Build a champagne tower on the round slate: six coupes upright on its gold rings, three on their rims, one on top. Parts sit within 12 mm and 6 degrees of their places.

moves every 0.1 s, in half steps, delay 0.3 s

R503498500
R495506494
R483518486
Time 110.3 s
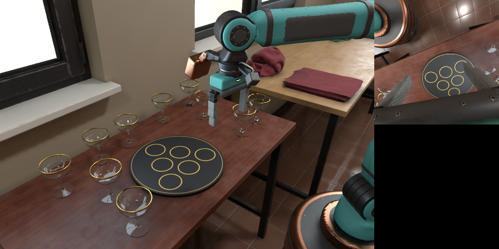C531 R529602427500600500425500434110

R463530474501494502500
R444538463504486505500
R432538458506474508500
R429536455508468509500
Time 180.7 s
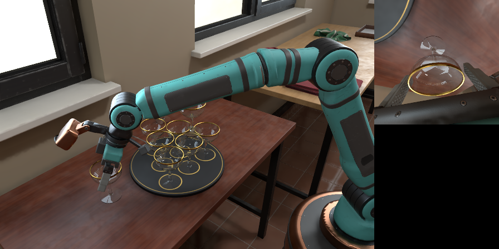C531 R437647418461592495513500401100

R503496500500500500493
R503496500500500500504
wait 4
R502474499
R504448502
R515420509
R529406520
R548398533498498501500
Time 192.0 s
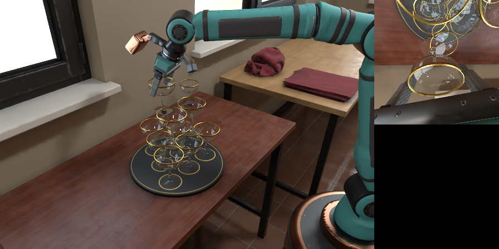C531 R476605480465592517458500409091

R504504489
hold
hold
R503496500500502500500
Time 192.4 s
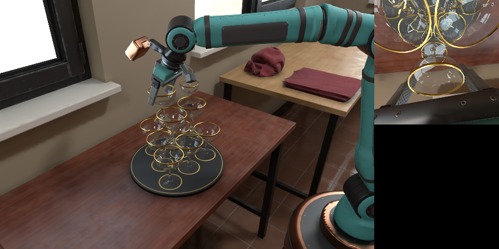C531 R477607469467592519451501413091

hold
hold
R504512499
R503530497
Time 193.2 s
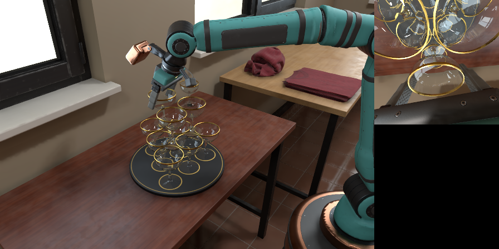C531 R477612468467592520450501413091

R503504500
R503500500
hold
R503498500500500500500
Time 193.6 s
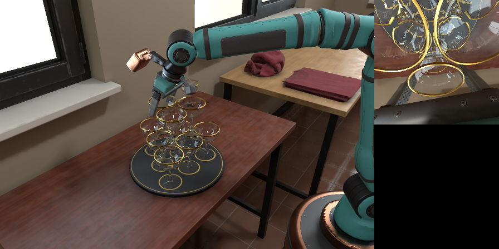C531 R477616468467592519450500413091

hold
R503498500500500500515
hold
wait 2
R503492500
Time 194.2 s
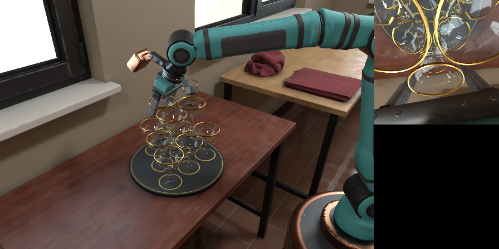C531 R478616469467592519450500413106

R503470500
R503446500
R504430505
R506430513500500500504
R511432535500498500500
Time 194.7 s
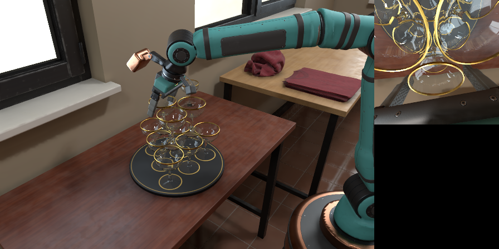C531 R477615469467592519450500413106

R516434557500496500500
R522452583498488501500
R527478602500482500500
R529508611500474500500
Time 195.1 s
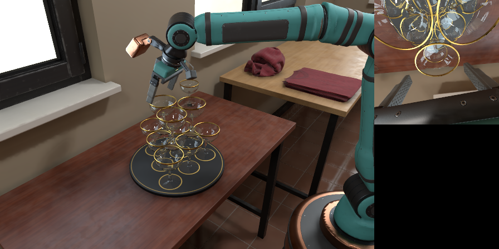C531 R478602472467592519451500413110

R530526612500470500500
R529536611501468502500
R531538610501466502500
R529538608500464500500
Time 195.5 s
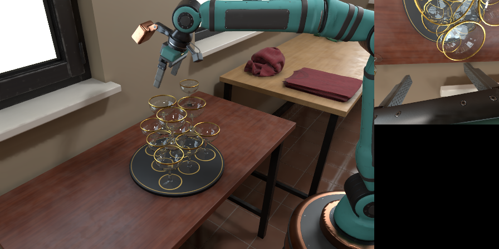C531 R482598488465593515460500409110

R531536610500462500500
R530534612500460500500
R532532611500460500500
R532530611500460500500
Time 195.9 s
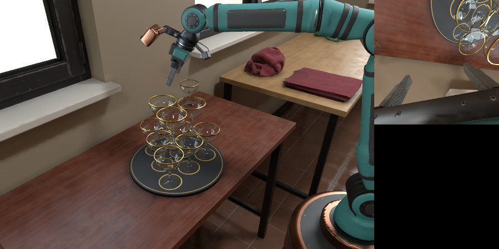C531 R487606511463593506483500401110

R530530612500462500500
R532530611500462500500
R532532611500462500500
R532534611500464500500
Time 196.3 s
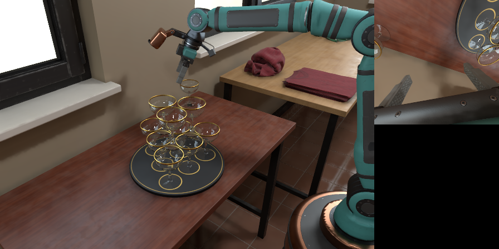C531 R492613531462592496509499400110

R532536611500466500500
R531542610502470499500
R530546605503472500500
R528550594502478499500
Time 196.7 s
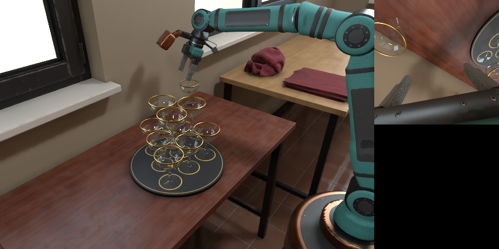C531 R497618549464592488530499405110

R525546581500484500500
R518538560
R513528544
R506514523
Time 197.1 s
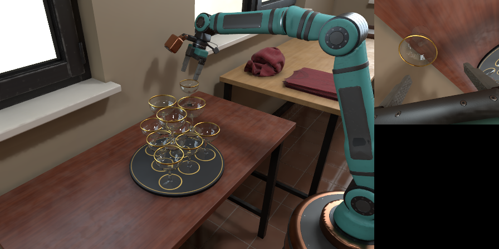C531 R503628571467593482548500412110

hold
hold
hold
hold
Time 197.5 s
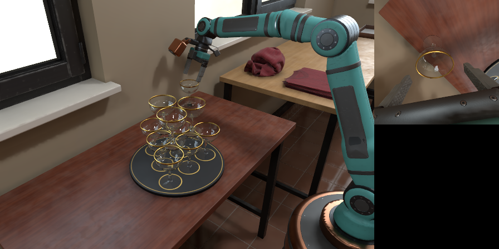C531 R505633578467592481550500413110

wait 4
R495516494
R487536490
R481556487
R479560487
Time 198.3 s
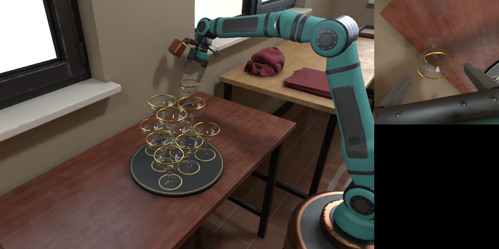C531 R504633578467593481550500413110

R484550487
R487534490
R495518494
hold
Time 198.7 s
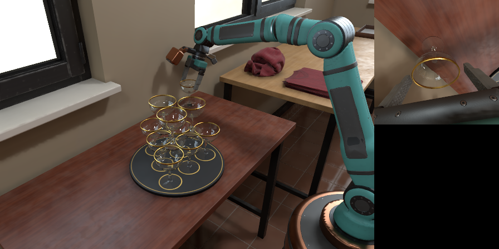C531 R500644576467593481550500413110

hold
R503496500500500500475
hold
hold
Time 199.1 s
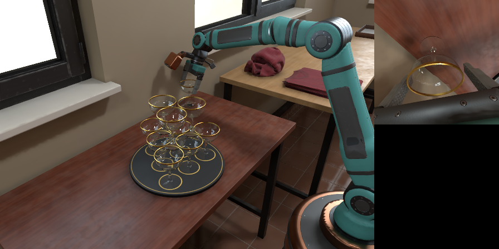C531 R500647575467593481550500413110

hold
hold
R502498499501498502494
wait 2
R500498500500500500500
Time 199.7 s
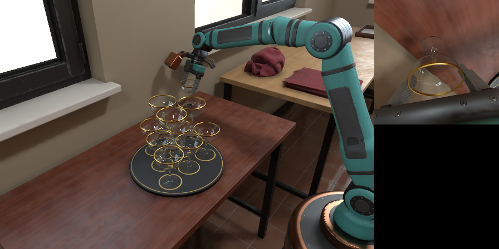C531 R500647575467593481550500413090

hold
hold
R502474499
R502450496
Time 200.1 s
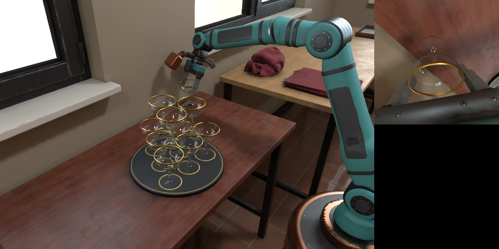C531 R500647575467593481550500414090

R502422480
R499414462
R496410436500502500500
R494414414500506500500
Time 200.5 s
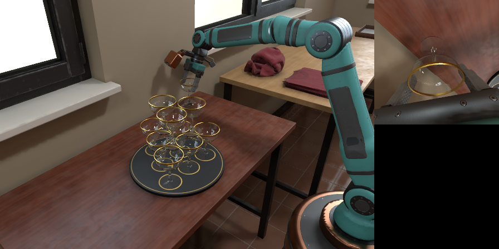C531 R499644575467593481550500414090

R493420400500508500500
R492426393500510500500
R491434391500512500500
R492436390498514501500
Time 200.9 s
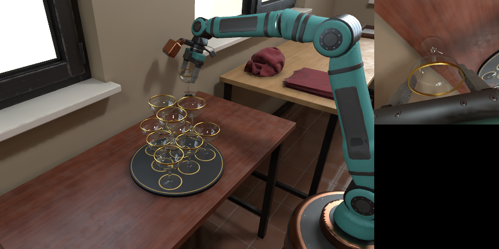C531 R499629565467593481549500413090

R492436390500516503500
R494434389500516503500
R494434391500516500500
R495434393500516500500
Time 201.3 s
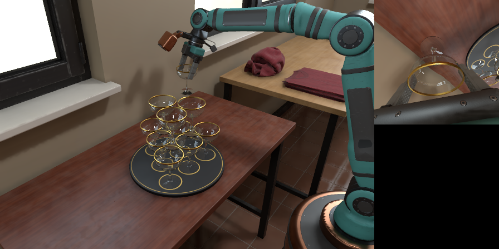C531 R497615543466593484541500409090

R495432393500516500500
R495430393500516500500
R494430391498518501500
R492432393498518501500
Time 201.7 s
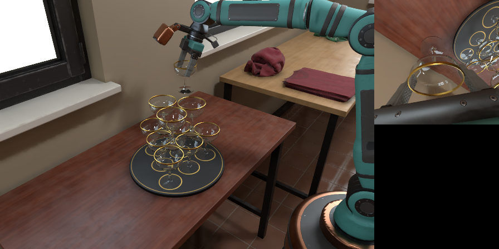C531 R495604523464593489531500405090

R491434391498516501500
R491438391500516500500
R489442390500514500500
R490444387500514500500
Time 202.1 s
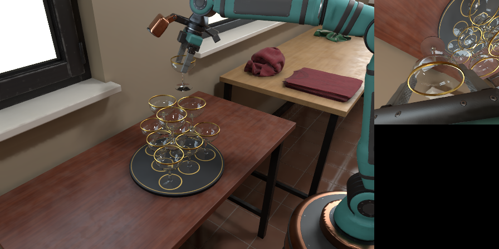C531 R493592503463593493520500402090

R487450384498512501500
R487458384498512501500
R487470389498510501500
R490484402500506500500
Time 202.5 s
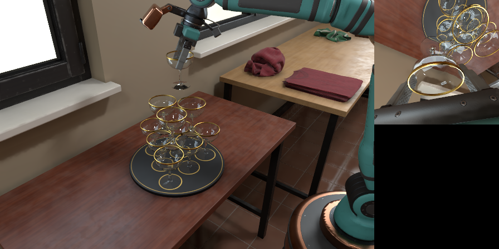C531 R491582483463593496511500401090

R492498424
R495506444
R499504470
hold
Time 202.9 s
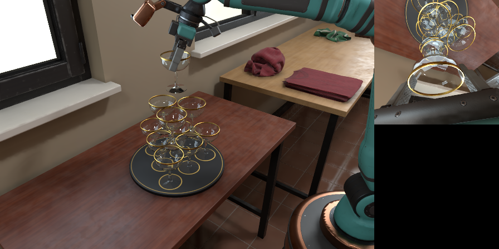C531 R488578463462593498505500400090

hold
hold
hold
hold
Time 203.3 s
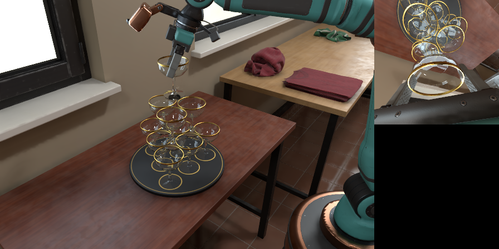C531 R487579458462593498505500400090

R506496501
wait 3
R504514499
R504532499500502500500
R504542499
R504536499
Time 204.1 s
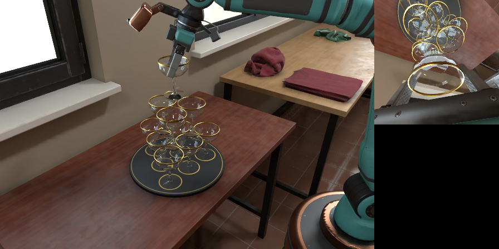C531 R488579458462593498505500400090

R504526499
R506516501
hold
hold
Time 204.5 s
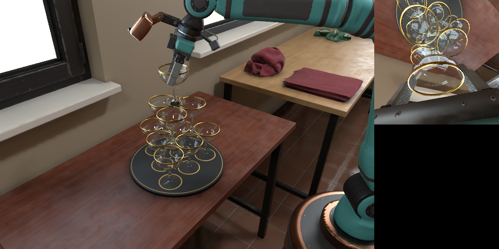C531 R488586458463593498504500400090

hold
R502500499501500502516
hold
R503498500
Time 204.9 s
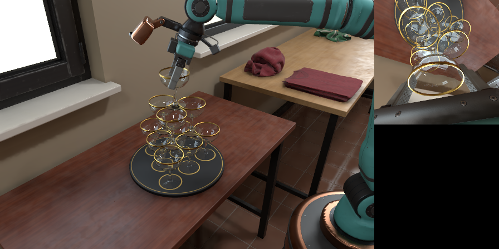C531 R488588458462593498504500400090

hold
R503494500
R507480499
R516460500
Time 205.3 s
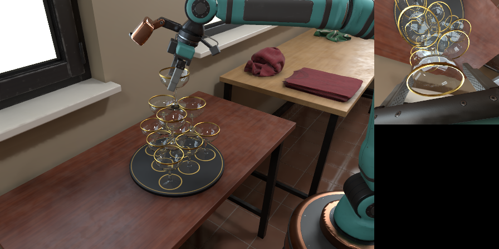C531 R488588458462592498504500400106

R530436501
R543420501500500500504
R561418502
R578424503
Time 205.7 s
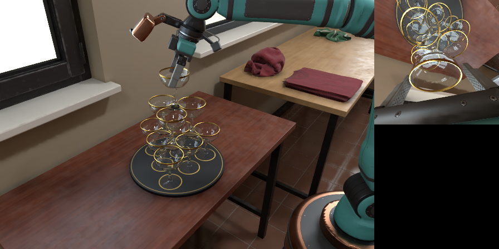C531 R490582458462592499504500400106

R588442503
R586460504
R571480504
R552490504
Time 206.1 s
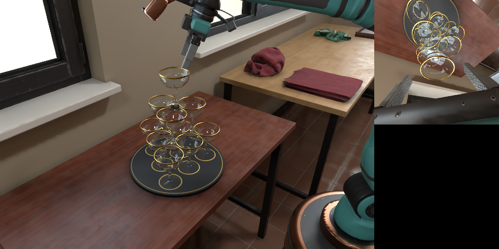C531 R502569459462592498504500400110

R531496500
hold
hold
hold
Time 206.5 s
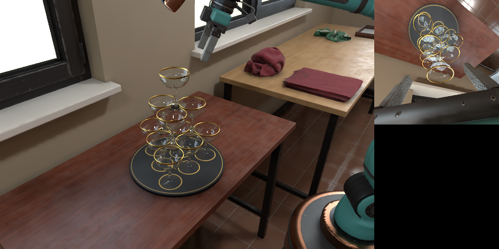C531 R513567459462592498504500400110

hold
hold
hold
hold
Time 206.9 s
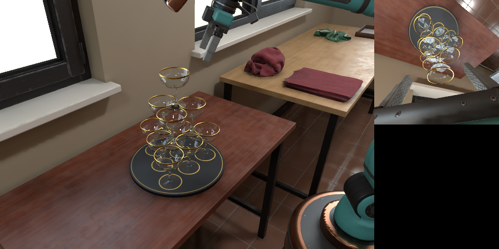C531 R513567459462593499504500400110

hold
R503498500
hold
hold
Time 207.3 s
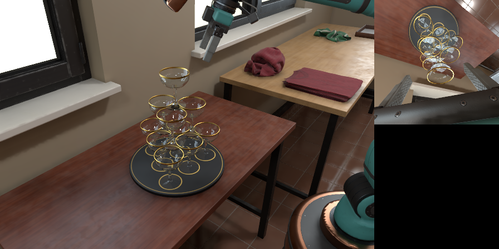C531 R513567459462593499504500400110

done
